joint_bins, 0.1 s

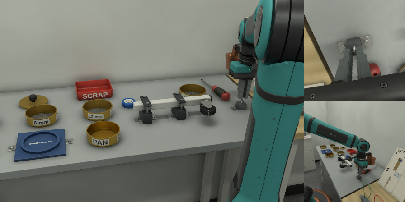R joints 11 -12 123 0 69 -24, 505 -85 54, -1 0 -100, -24 97 0, 9. Camera -563 258 576, 89 -2 -46, -1 -100 2

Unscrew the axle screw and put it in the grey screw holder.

128 128 129 128 127 128 1
